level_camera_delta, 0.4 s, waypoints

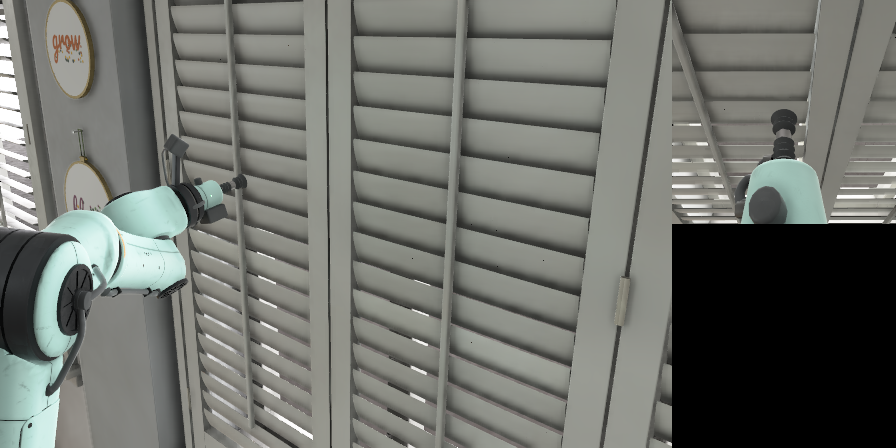R -153 246 986, 68 -14 72, 68 -23 -69, 40. Camera 1772, 0 31 95, 100 1 0

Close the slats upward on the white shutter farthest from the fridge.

done
